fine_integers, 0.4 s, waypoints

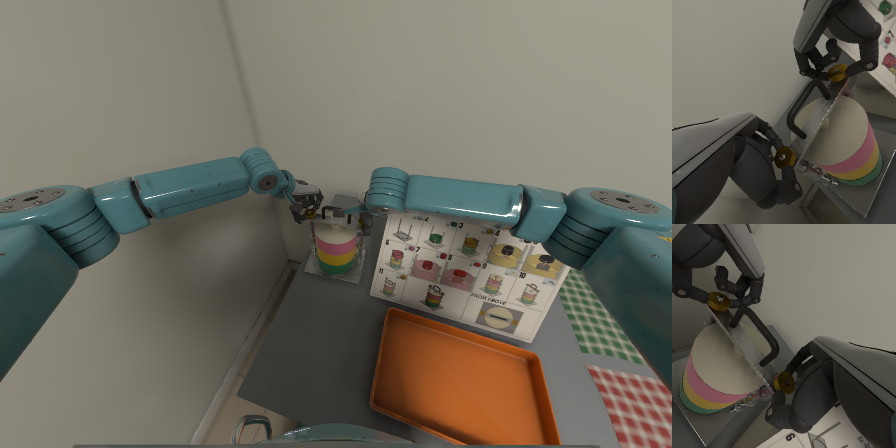R 549 -75 193, 0 0 -100, 100 -2 0, 13, tips 17 27 106, 18 65 108, 6 45 64. L 589 76 191, -1 0 -100, -83 56 1, 11, tips 17 -28 106, 19 -65 107, 6 -44 68. Base. Head 0 46. Camera 134 0 629, 69 0 -72, 0 -100 0
54936,-7543,19340,22414,21993,42,1329,1711,2662,10645,1765,6508,10758,648,4474,6424,58859,7647,19056,14682,-27723,-52,1149,1694,-2774,10585,1891,-6490,10727,618,-4356,6814,0,0,0,9,8032

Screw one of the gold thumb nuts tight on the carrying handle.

54940,-7531,19321,22422,21988,33,932,1754,2833,10528,1816,6107,10616,650,4476,6414,58934,7591,19108,14648,-27743,-26,0,1929,-4340,9898,2096,-4788,9848,618,-4358,6421,5,-9,-5,28,8030
